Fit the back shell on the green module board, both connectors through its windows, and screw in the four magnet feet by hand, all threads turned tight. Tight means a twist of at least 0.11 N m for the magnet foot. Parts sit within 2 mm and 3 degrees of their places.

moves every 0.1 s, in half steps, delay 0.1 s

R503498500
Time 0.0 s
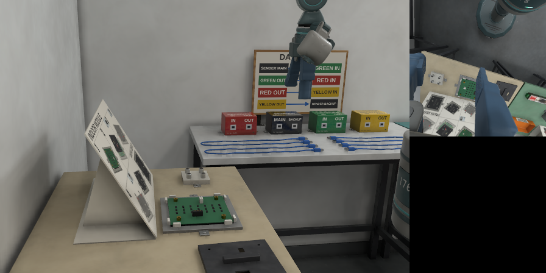C516 R566549522500600500516500401090e644431511

B505497500
B516491500
B527484500
B532481500
B527484500
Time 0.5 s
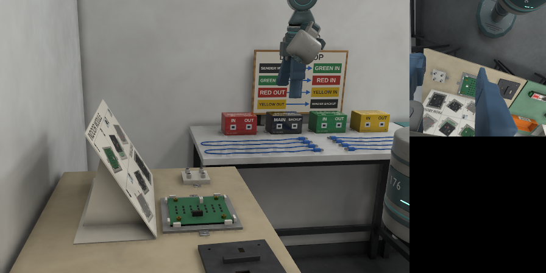C516 R558549525500600500516500401090e638431513

B515492500
hold
hold
hold
hold
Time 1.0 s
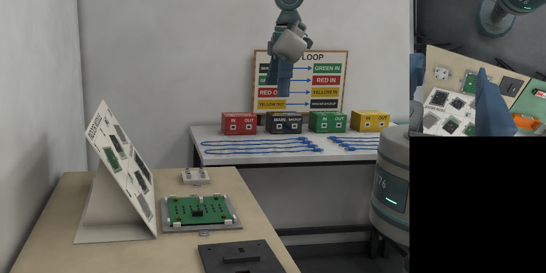C516 R553549527500600500516500401090e631430516

R497500500
hold
hold
R494506489500506506500
R484516477499514510500
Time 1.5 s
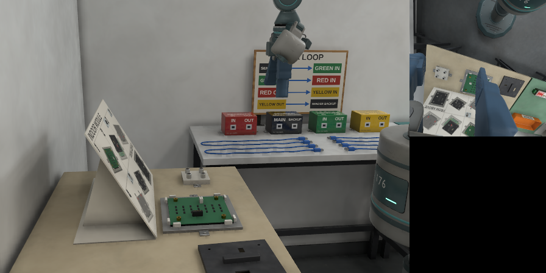C516 R552549527500600500516500401090e630431516

R473528458498522517500
R463538443495530523500
R452548428492538526500
R446556414487544526500
R444562407481546523500
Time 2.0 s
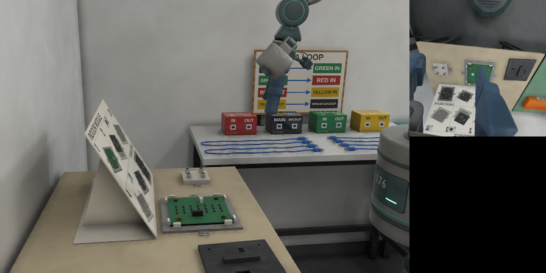C516 R542559514483599499489497401090e626432514

R449562406477546519500
R453562404475546512500
R454562403476546505500
R457564402477544501500
R461564401479544496500
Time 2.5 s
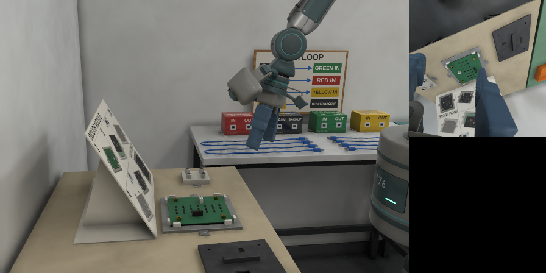C516 R528577489471595491451477416090e609439506

R465564399481544494500
R467564398483544492500
R468564399486544492500
R471562402488542489500
R476560406492540488500
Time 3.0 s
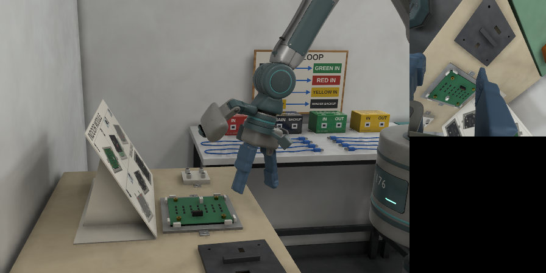C516 R519595463474596489420472447090e591454491

R480556413497538489500
R485548423498534490500
R489540435500528492500
R491532451501522493500
R494524462503516494500
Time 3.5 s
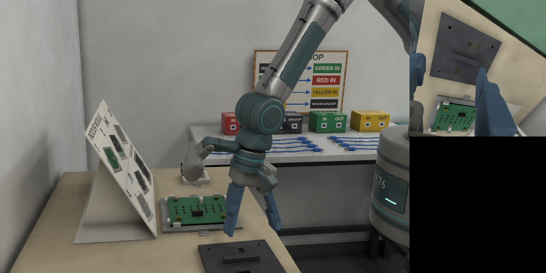C516 R514608442481598494405480474090e582470475

R496516475501510496500
R498508485501506496500
hold
hold
hold
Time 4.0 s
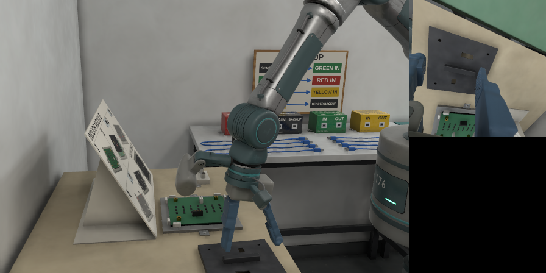C516 R513612437485599497403485481090e580477470

hold
R501498501
R503498503
R503496503
hold
hold
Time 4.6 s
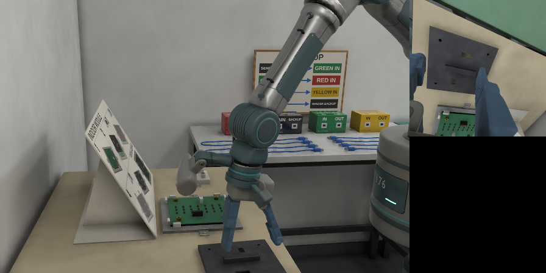C516 R513612437485599497403484481090e580477470

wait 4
R495506512
R487516520
R482524525
R484524520
R492524514
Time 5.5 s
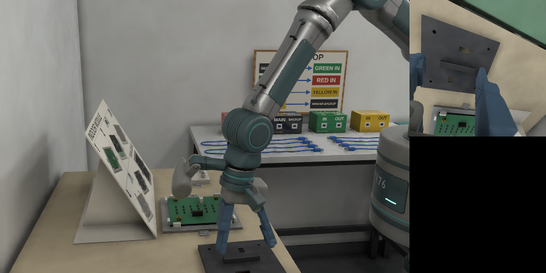C516 R510616441485599497403485481090e578479471

R497520506
R500520503
R503520503
R506512503
R507504504
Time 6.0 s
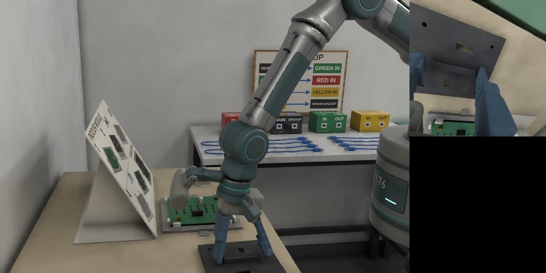C516 R510622442485599497403485481090e575484471

R506500503
hold
R503498503
R503496503500500500485
hold
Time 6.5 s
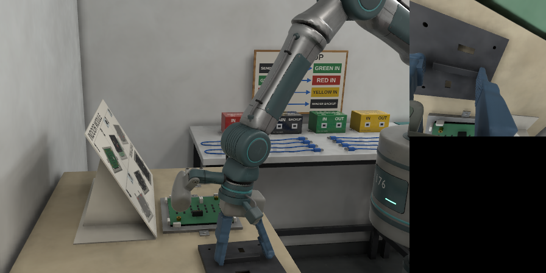C516 R510623442485599497403484481090e575484471

hold
hold
hold
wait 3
R501486501
R500470503
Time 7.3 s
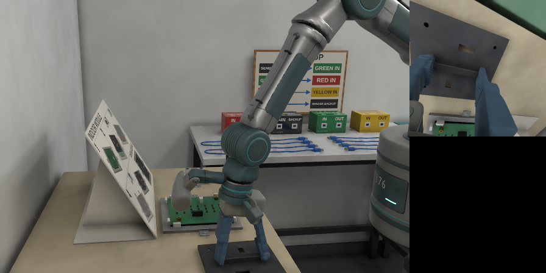C516 R511623442485599497403485481079e575484471

R499448513
R498438528
R492452561500502500500
R485476593500504500500
R480494607
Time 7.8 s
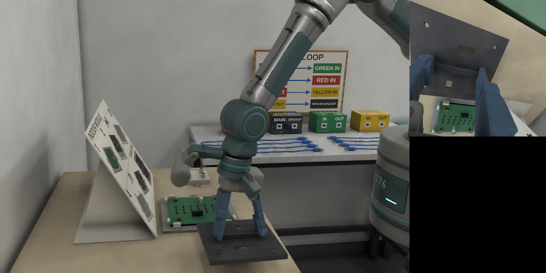C516 R509612451484599497403484482079e578476476

R480500610500504500500
R481500608
R483500610500504500500
R482500604
R485500595501502499500
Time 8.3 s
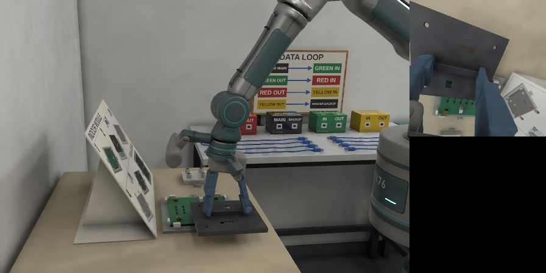C516 R503612479484599497402484485079e573474492

R487500578503502500500
R489498561
R493498540501502501500
R498498523
R500498511
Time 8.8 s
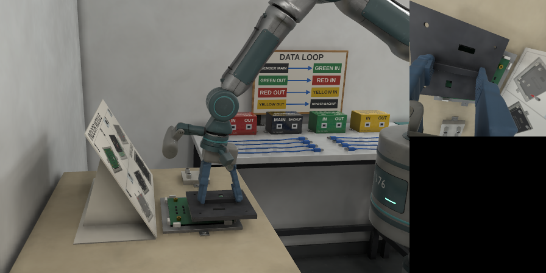C516 R500613496484599498402484486079e571474503

hold
hold
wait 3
R503494497
hold
hold
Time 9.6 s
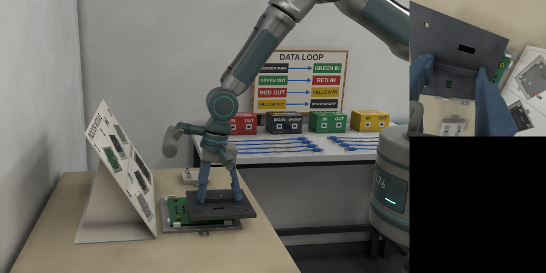C516 R500613496484599498402484486079e571474504

hold
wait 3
R488498508
R472498515499500499500
R458500524
R453502527
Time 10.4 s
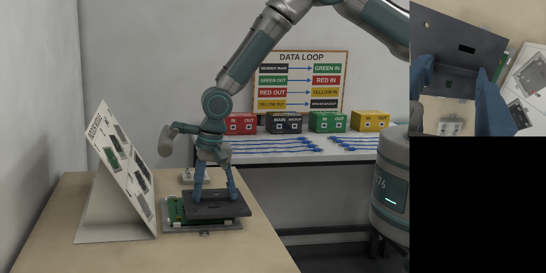C516 R496613498485599497402485486079e570476505

R457502526
R467504521500500500500
R481508512
R492514506
R499512501
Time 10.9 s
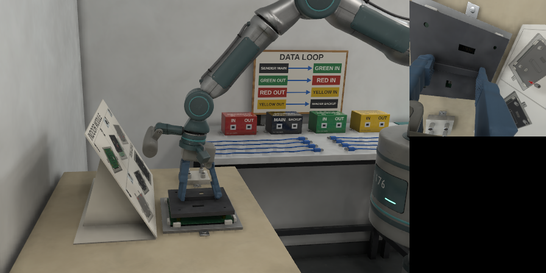C516 R487616503486599497402485486079e565484508

R503508500
R503506500
R501506499
R501508499
R503506500
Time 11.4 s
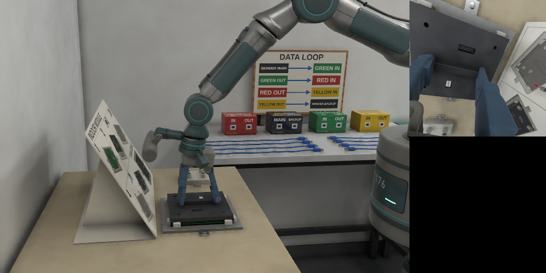C516 R487619504485599497402485486079e564486508

R503502500
hold
hold
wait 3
R503498500500500500511
hold
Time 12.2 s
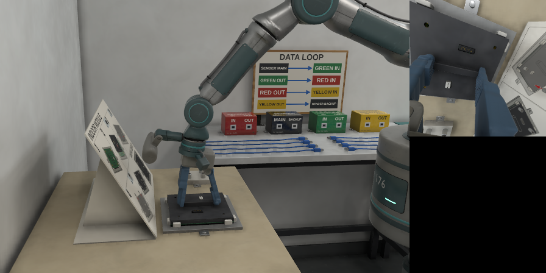C516 R487619504485599497402485486079e564487508

hold
hold
R503498500
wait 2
R501482499
R503464500
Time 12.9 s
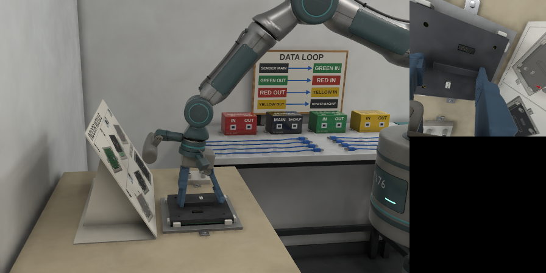C516 R487620504485599497402485486090e564487508

R502444504500496500500
R503438514501490499460
R501450542501472496460
R503474573503450494460
R502494598503436494460
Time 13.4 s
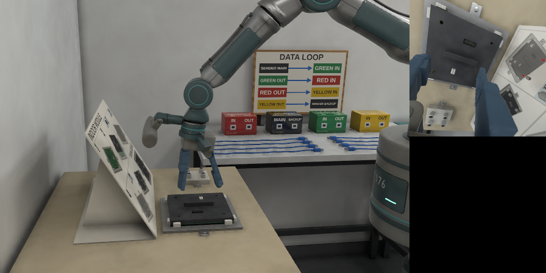C516 R487608507487599497404486477074e567480511

R505506606504430493474
R507508607504428493500
R505508606505430494500
R505506600507434496500
R505508592508438497500
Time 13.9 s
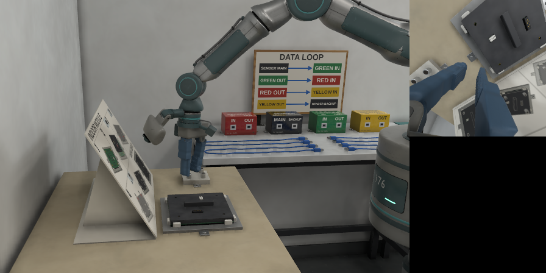C516 R488609535496600494435493424024e566485526

R504506581507446498500
R504504566506456500500
R503500552506464500500
R503502541504472498500
R501500528503482500500
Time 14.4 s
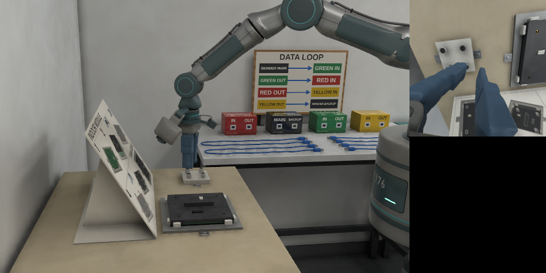C516 R488611555499600498476498403024e565491536

R503498517503490500500
R503496506
R503496500
R501498499500500500500
hold
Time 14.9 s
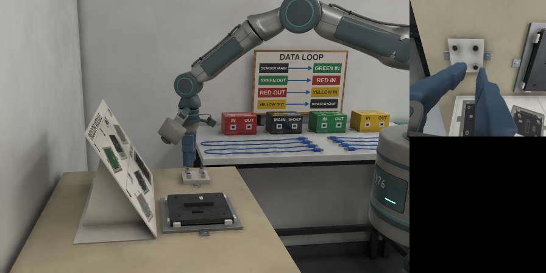C516 R488611559500600500485500401024e565492538

hold
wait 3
R503510497
R503524494
R503532494
R503530494
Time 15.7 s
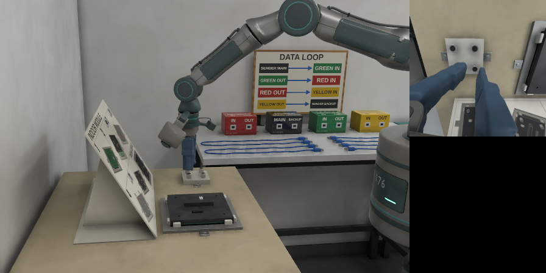C516 R488615559500600500485500401024e564494538

R503526497
R503520497
R503512503
R504506504
R503504503
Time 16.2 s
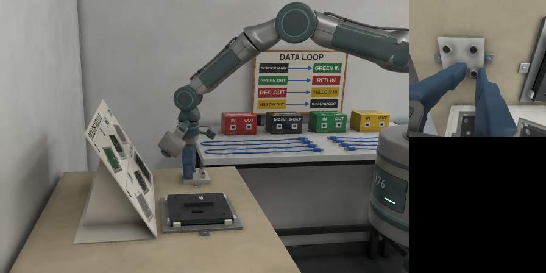C516 R488621559500600500485500401024e563499538

R503504500
hold
R503500500
R501498499501500501487
hold
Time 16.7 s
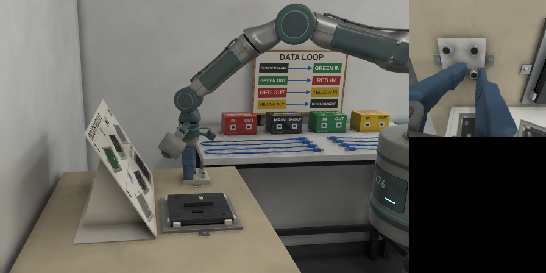C516 R488622559500600500485500401024e562500539

hold
hold
hold
hold
R503482500
R504464498500498500500
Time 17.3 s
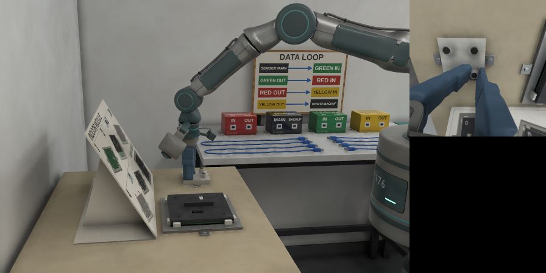C516 R488622559500600500485500401014e562500538

R505440494500490500500
R509430484500480500500
R517446461500452500500
R526474440501424499500
R531492425501402499500
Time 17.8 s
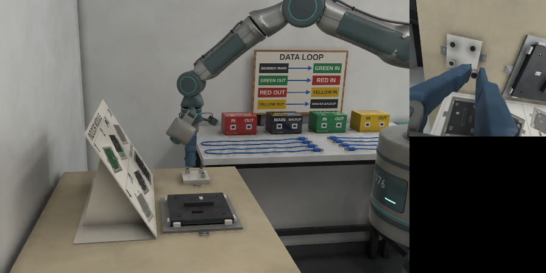C516 R490610556499600500503500400014e566489536

R534496420500394497500
R537498417499390499500
R537498417499388499500
R537496417500388500500
R535496418500390500500
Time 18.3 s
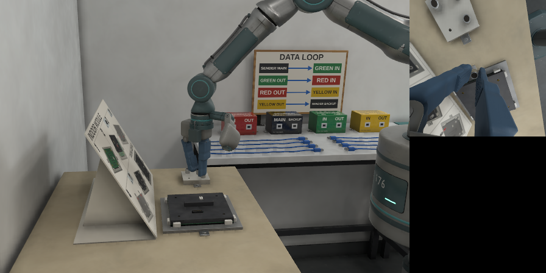C516 R499609533500600500589500455014e568479525

R535498418500390500500
R535498418499390499500
R535498421500392497500
R533498424500398500500
R530502432500408500500
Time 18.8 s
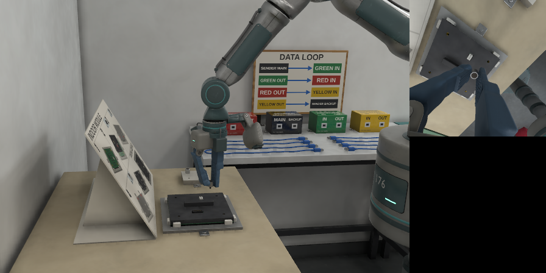C516 R508609512500600500586500551014e571473513

R526506440500418500500
R521508448500430500500
R521506457500442500500
R517504467500454500500
R513502474500464500500
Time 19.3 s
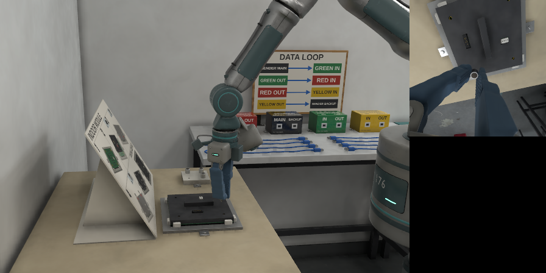C516 R513612498500600501537500593014e573472504

R509502481499476499500
R505500488499484499500
R504500496
hold
hold
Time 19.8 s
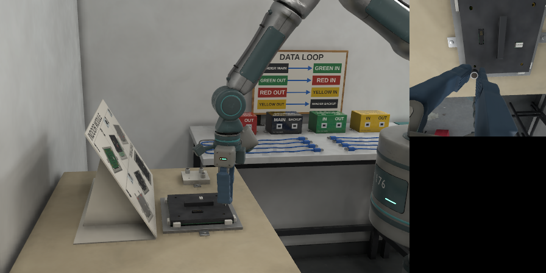C516 R515613494501600500520500598014e573472502

hold
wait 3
R500510500500500503500
R499524499
R500528500
R500520500
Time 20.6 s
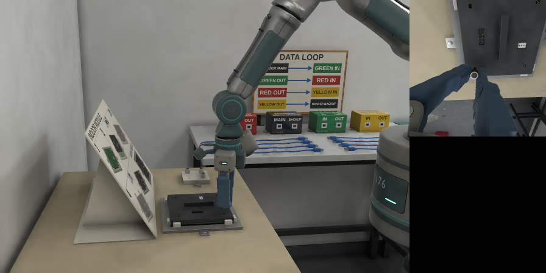C516 R514616494500600500521500598014e572473501

R503512500
R501508499
hold
hold
hold
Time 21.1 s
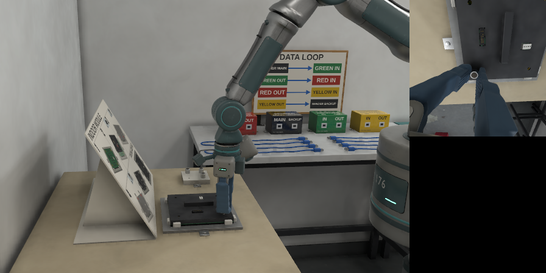C516 R514619494500600500521500598015e570476501

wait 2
R506498500500548500500
R508498497500596500500
R508498494497616500500
R507498493497618500500
R505498494497618500500
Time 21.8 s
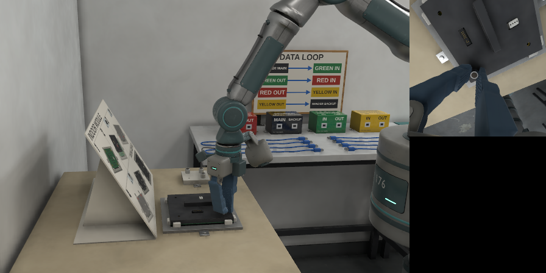C516 R515619493499600501569500572015e571476500

R504498493497618500500
R501498493497618500500
R501498493497620500500
R500498494499620501500
R498498496499618501500
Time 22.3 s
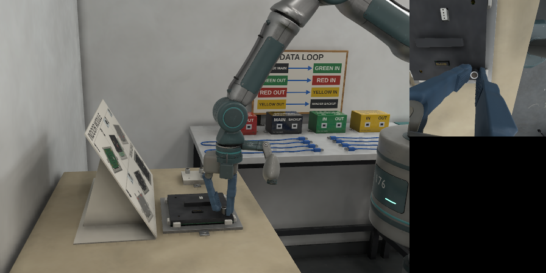C516 R515619491500600500596500472015e571476499

R498498496499618501500
R497498497499618501500
R496498499499618501500
R497498500499618501500
R496498502500620500500
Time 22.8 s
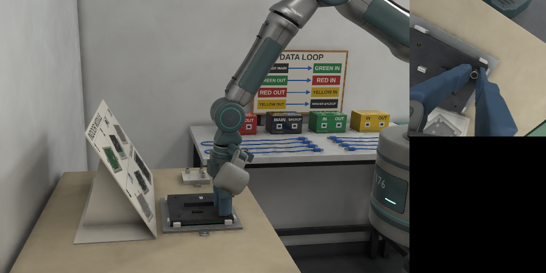C516 R514619490500600500521500402014e570477499

R497498503500620500500
R499498504500618500500
R499498504500618500500
R500498506501620501500
R502498507501620501500
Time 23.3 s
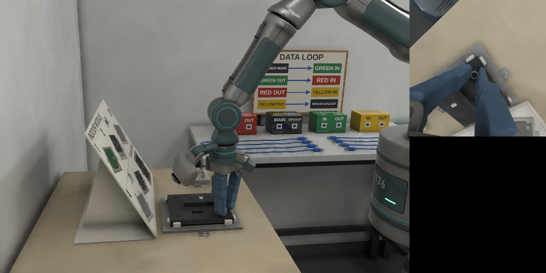C516 R512619491500600500423500436014e570478500

R503498506500618500500
R504498507500618500500
R506498505500618500500
R507498504500618500500
R507498504499618499500
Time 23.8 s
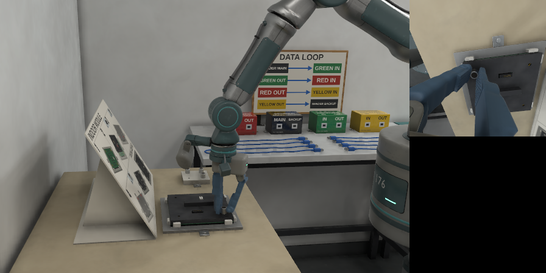C516 R512619493499600500408499539014e570477501

R509498503499612499500
R507498501499572499500
hold
hold
R503498500500500500500
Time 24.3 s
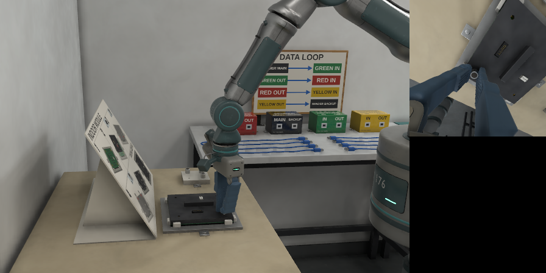C516 R513619494499600500459500591015e570477501

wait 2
R503498500500500500510
R503498500500500500509
hold
R503496500
R501496499500492500500
R496496499500450500500
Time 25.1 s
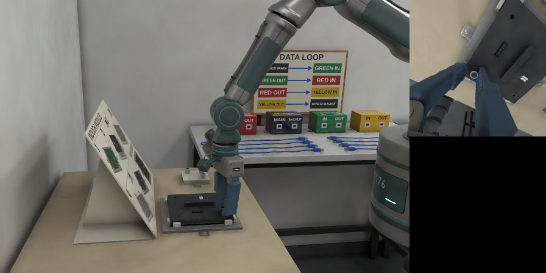C516 R513619494499600500459500591024e570477501

R491498497500406500500
R491498495500384500500
R494498492500380500500
R497496489500380500500
R501498490500380500500
